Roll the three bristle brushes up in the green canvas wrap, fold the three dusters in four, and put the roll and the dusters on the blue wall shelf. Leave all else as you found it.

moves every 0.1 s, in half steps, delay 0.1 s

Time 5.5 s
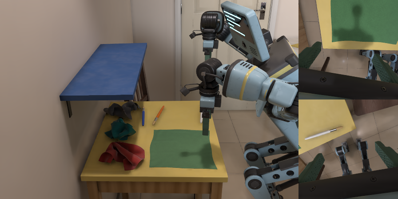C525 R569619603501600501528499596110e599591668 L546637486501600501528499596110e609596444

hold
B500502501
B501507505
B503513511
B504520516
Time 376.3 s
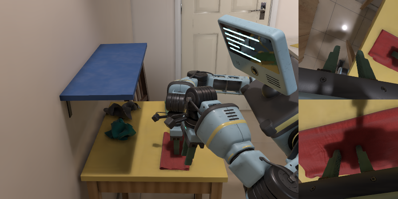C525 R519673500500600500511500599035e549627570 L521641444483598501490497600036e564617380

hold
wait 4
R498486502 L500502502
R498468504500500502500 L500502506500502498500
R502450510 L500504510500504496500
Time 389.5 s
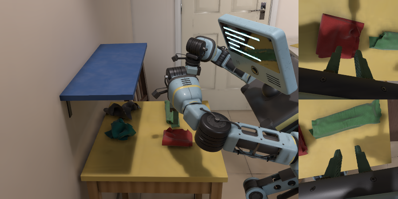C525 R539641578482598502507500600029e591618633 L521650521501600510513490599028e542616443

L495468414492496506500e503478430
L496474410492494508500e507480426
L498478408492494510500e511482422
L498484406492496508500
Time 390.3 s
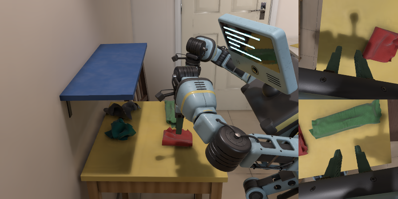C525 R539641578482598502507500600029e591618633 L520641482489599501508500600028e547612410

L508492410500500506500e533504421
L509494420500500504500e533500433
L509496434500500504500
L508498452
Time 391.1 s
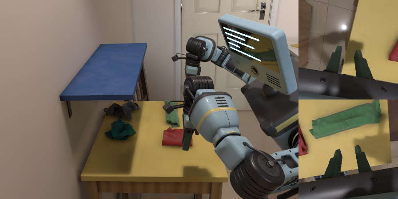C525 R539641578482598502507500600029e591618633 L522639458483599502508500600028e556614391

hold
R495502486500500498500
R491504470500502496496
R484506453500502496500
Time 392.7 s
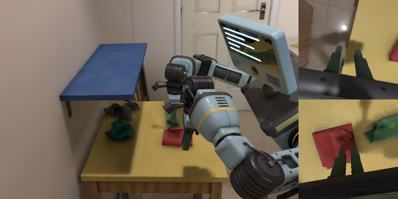C525 R517657527498600504512496599004e556617591 L522639458483598501508500600028e556614391

R476550461502500496500
R483552477
R490554488
R496544496
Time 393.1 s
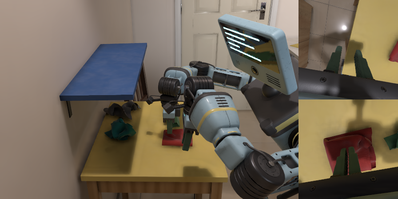C525 R514666522500600505512495599004e553621584 L522639458483598501508500600028e556614391

R500532500
R500516502
R500506500
hold
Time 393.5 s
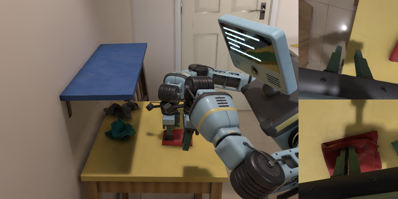C525 R513672521500600505512495599004e553625585 L522639458483598501508500600028e556614391

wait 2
R500502500
R500506500
R500508502
R500506502500502500511
R500504504
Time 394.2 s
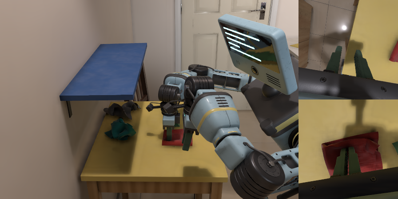C525 R513673522500600505512495599005e553625585 L522639458483598501508500600028e556614391

R500504508500500500518
R500504512
R501504514502500500511
R501504514
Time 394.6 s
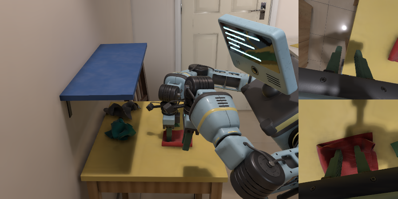C525 R514673523500600505513495599033e553625587 L522639458483598501508500600028e556614391

R502504512500500498510
R503502514
R503502514500500500511
R501502514502500500500
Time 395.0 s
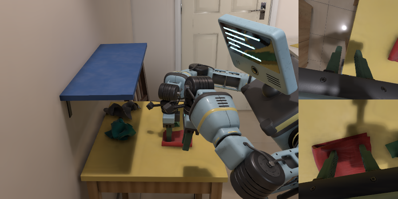C525 R514673525500600504513496599047e554625588 L522639458483598501508500600028e556614391

R500504512
R500504510
hold
hold
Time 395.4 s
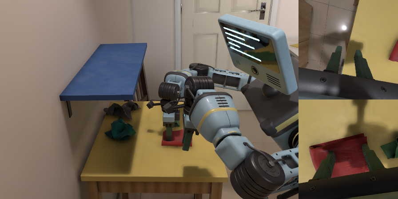C525 R514673528500600505513495599058e554625590 L522639458483598501508500600028e556614391

hold
R500484500500496500503
R500466498500492500510
R500460494498484500500
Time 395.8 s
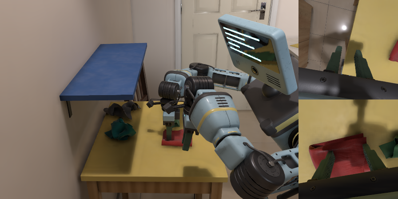C525 R514669528500600505510495599068e554624590 L522639459483599501508500600028e556614391

R500468488498478500512
R497474480498472500500
R495478474498466498511
R495484468498464498500 L500500500
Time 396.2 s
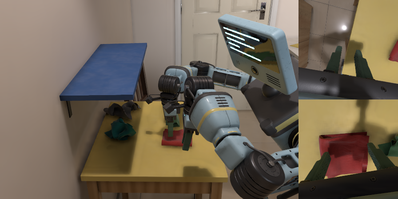C525 R513663524500600503489497599091e554621587 L522639458483598501508500600028e556614391

R495490466498466500510
R495494468498466500500
R495496470498464500504
R495502476498464500500
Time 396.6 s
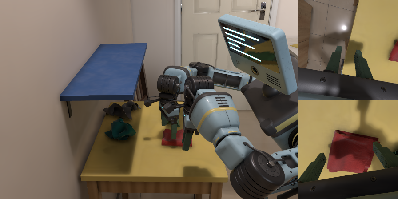C525 R512662517500600501464499593105e552621581 L522639459483598501508500600028e556614391

R495506478498466500503
R495508482500470500500
R497510486500474500500
R498510492500480500500
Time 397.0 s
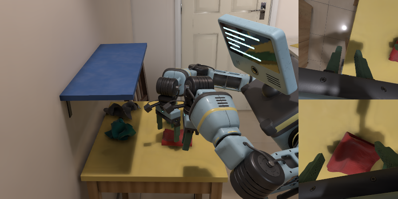C525 R511663513500600501445500584108e551622578 L522639459483598501508500600028e556614391

R498508496500488500500
hold
R500500498
R500500498500500500500
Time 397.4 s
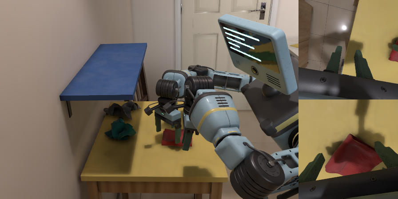C525 R511664512500600501439500579108e551623577 L522639459483598501508500600028e556614391

hold
hold
R500508500
R500516502
R500526502
